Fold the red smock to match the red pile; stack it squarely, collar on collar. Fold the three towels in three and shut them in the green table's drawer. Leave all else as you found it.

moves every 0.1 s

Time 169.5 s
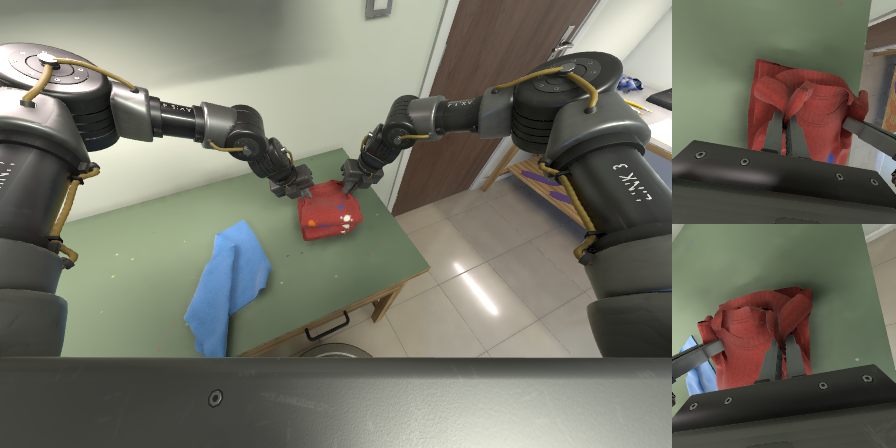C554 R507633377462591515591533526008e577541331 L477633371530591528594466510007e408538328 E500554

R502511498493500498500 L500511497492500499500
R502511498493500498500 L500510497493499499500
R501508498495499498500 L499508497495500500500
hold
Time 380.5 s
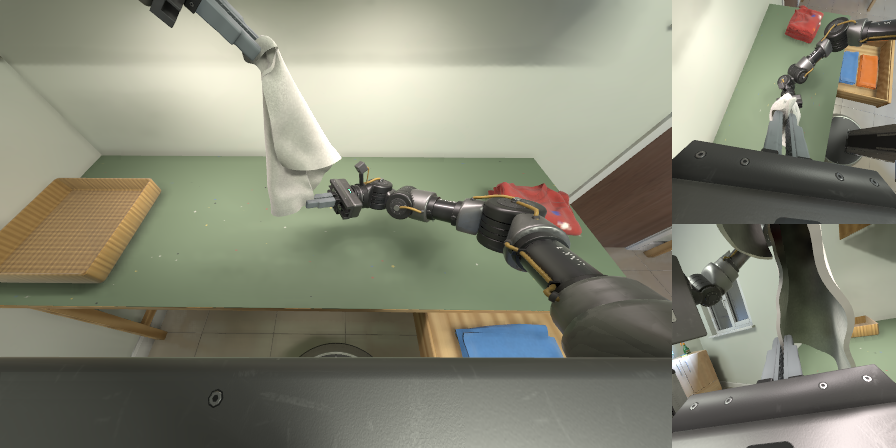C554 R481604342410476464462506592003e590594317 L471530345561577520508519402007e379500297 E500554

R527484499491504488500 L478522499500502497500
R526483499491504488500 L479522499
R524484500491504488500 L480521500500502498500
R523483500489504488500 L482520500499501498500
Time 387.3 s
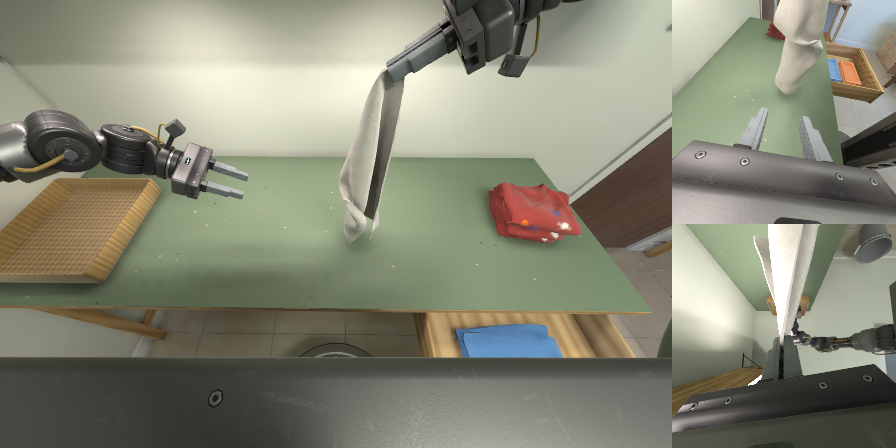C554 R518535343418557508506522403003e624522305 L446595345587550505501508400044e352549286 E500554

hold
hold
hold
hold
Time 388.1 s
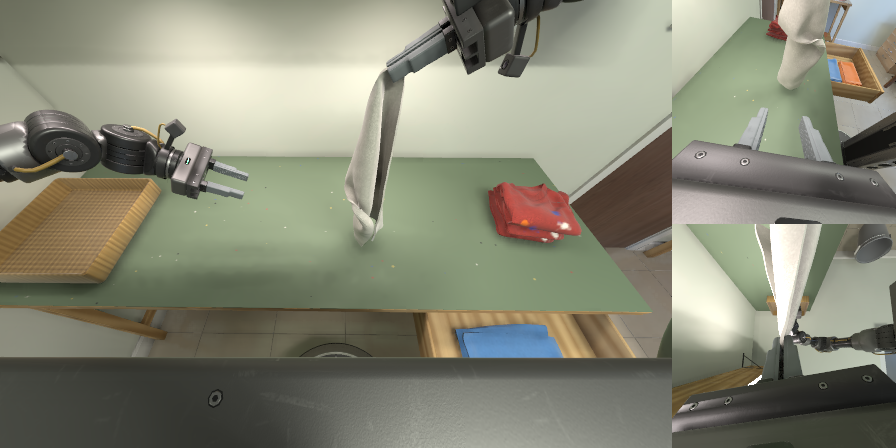C554 R518535343418557508506522403003e624522305 L446595345587550505501508400044e352549286 E500554

hold
hold
hold
hold
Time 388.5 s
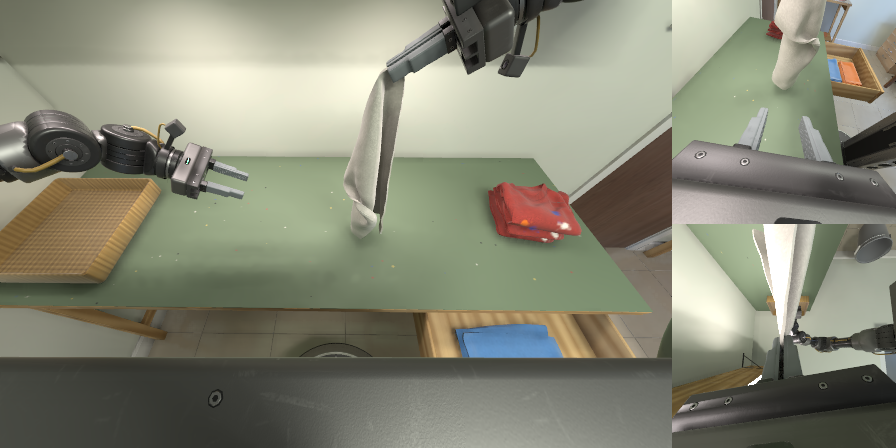C554 R518535343418557508506522403003e624522305 L446595345587550505501508400044e352549285 E500554

hold
hold
hold
hold
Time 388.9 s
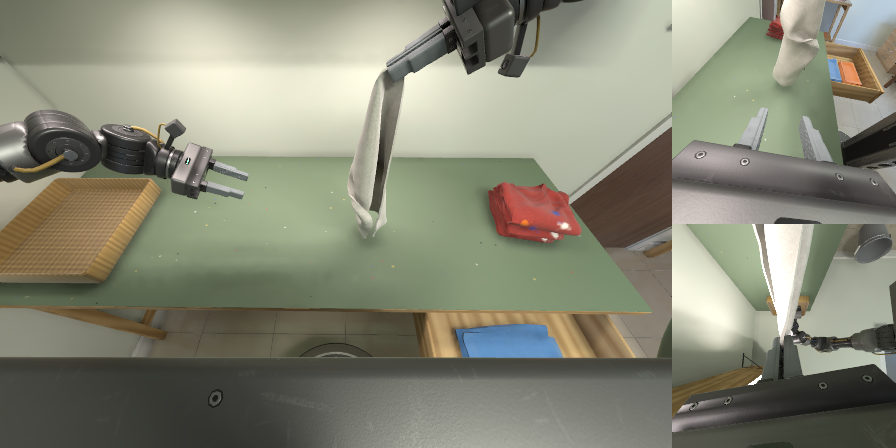C554 R518535343418557508506522403003e624522305 L446595345587550505501508400044e352549285 E500554

hold
hold
hold
hold
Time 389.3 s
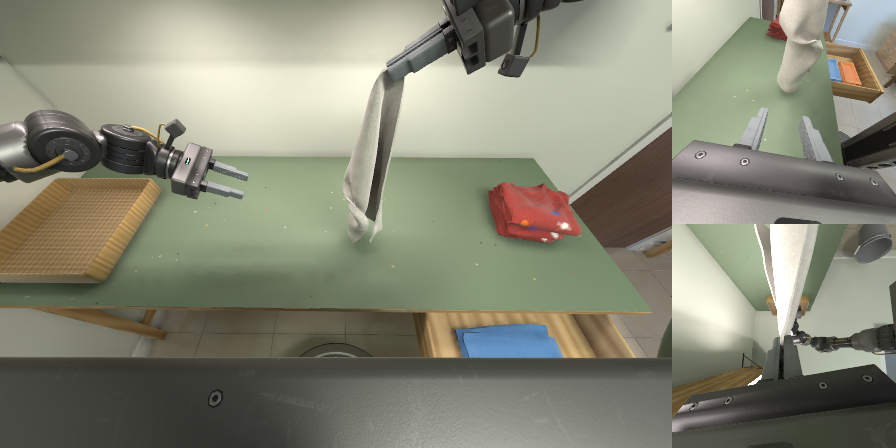C554 R518535343418557508506522403003e624522305 L446595345587550505501508400044e352549285 E500554

hold
hold
hold
hold
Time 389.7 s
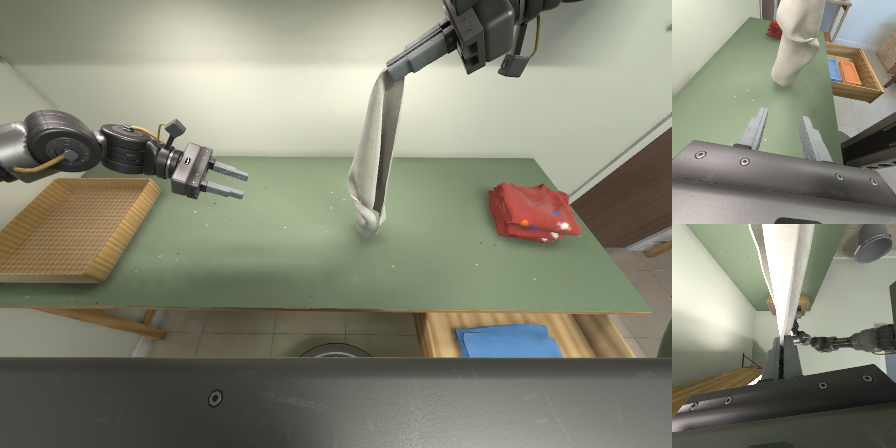C554 R518535343418557508506522403003e624522305 L446595345587550505501508400044e352549286 E500554

hold
hold
hold
hold
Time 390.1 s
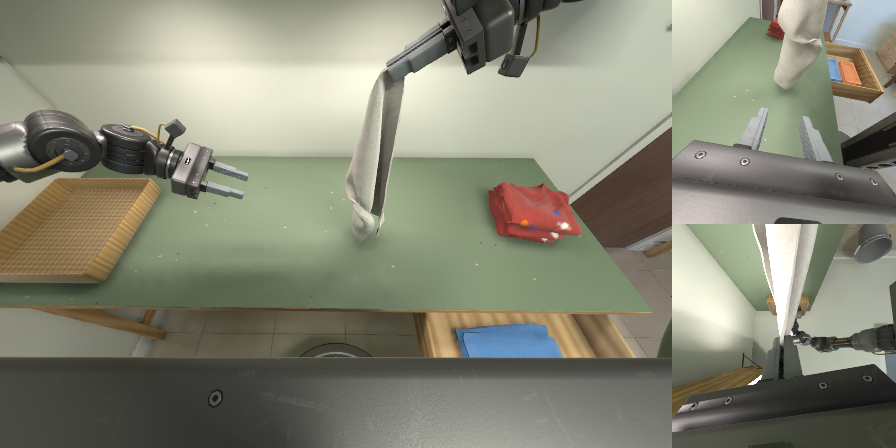C554 R518535343418557508506522403003e624522305 L446595345587550505501508400044e352549286 E500554

hold
hold
hold
hold
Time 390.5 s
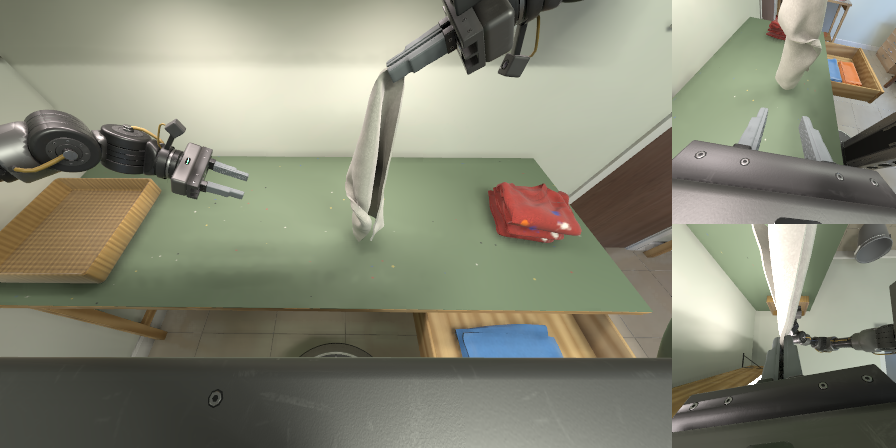C554 R518535343418557508506522403003e624522305 L446595345587550505501508400044e352549285 E500554

hold
hold
hold
hold
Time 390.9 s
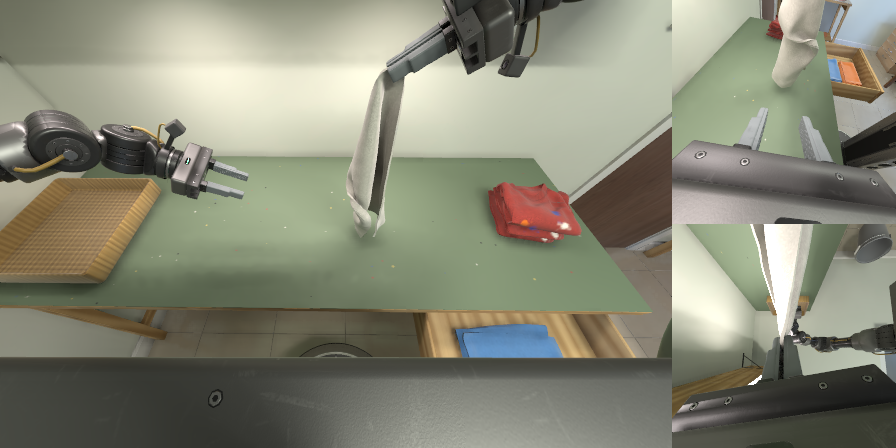C554 R518535343418557508506522403003e624522305 L446595345587550505501508400044e352549286 E500554

hold
hold
hold
hold
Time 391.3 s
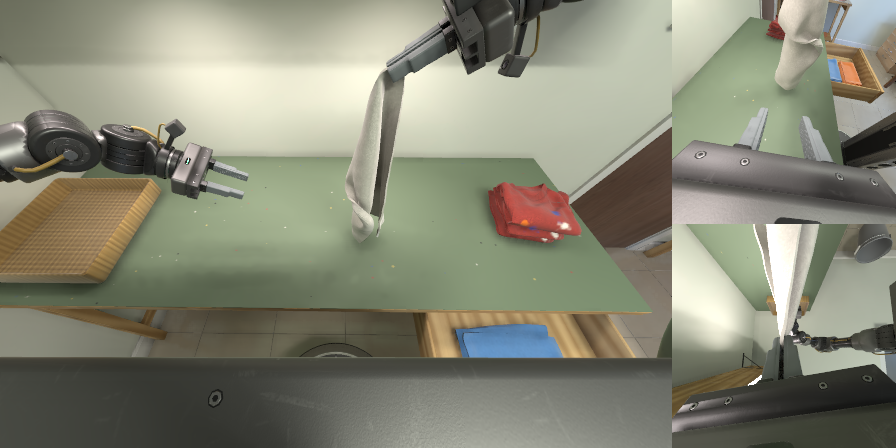C554 R518535343418557508506522403003e624522305 L446595345587550505501508400044e352549286 E500554

hold
hold
hold
hold
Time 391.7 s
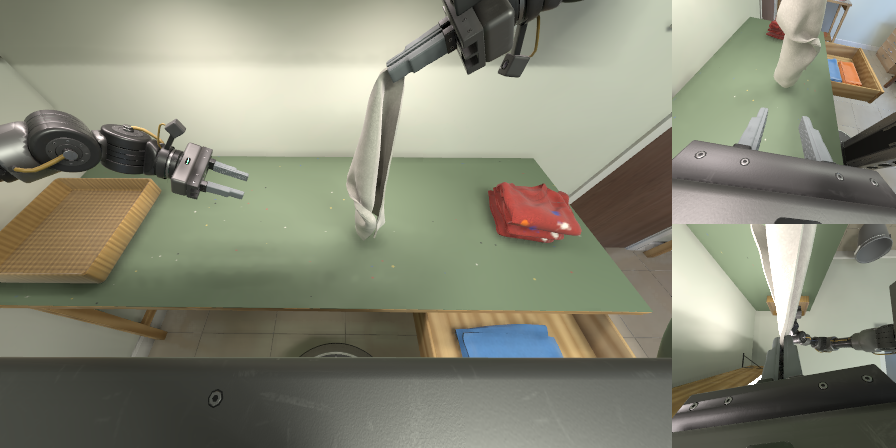C554 R518535343418557508506522403003e624522305 L446595345587550505501508400044e352549285 E500554

hold
hold
hold
hold
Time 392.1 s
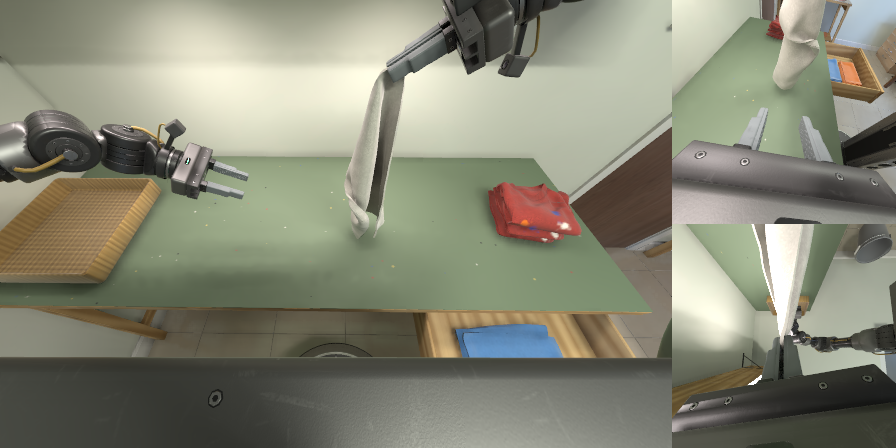C554 R518535343418557508506522403003e624522305 L446595345587550505501508400044e352549286 E500554

hold
hold
hold
hold
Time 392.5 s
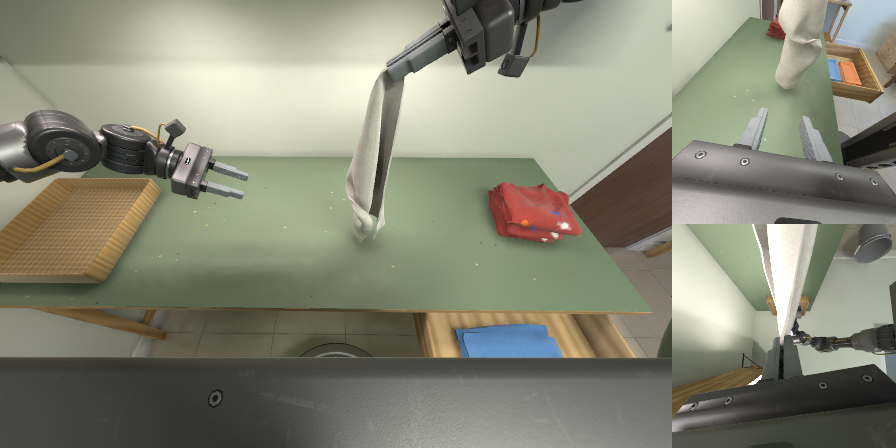C554 R518535343418557508506522403003e624522305 L446595345587550505501508400044e352549286 E500554

hold
hold
hold
hold
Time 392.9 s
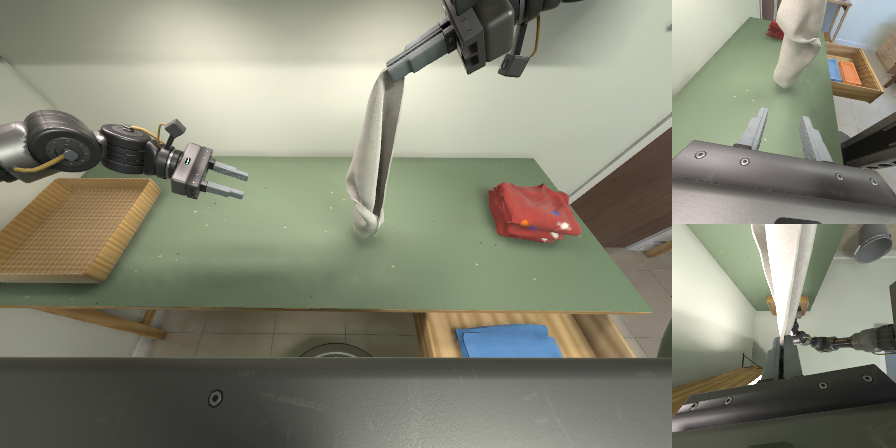C554 R518535343418557508506522403003e624522305 L446595345587550505501508400044e352549285 E500554

hold
hold
hold
hold
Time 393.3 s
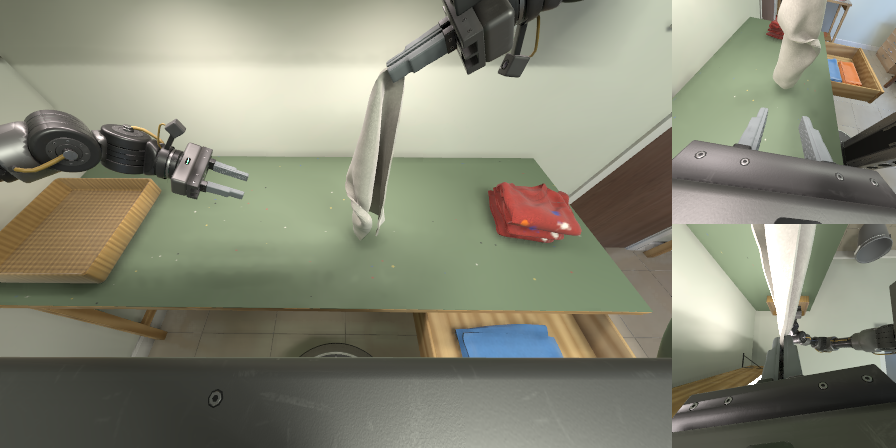C554 R518535343418557508506522403003e624522305 L446595345587550505501508400044e352549286 E500554

hold
hold
hold
hold
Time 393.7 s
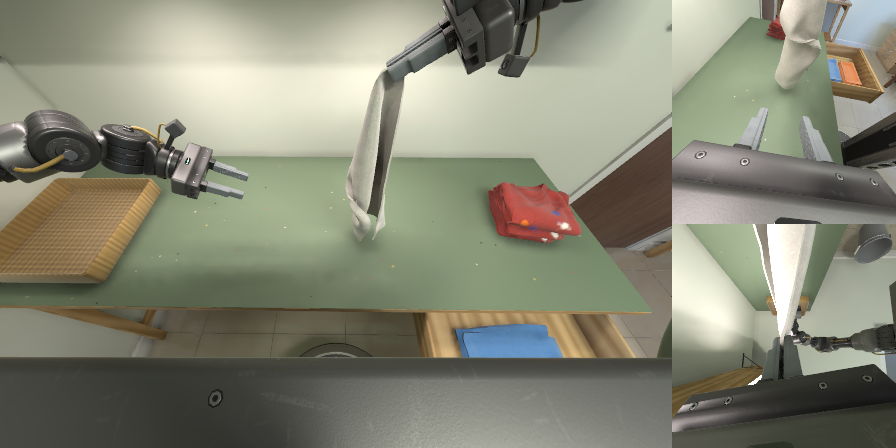C554 R518535343418557508506522403003e624522305 L446595345587550505501508400044e352549285 E500554

hold
hold
hold
hold
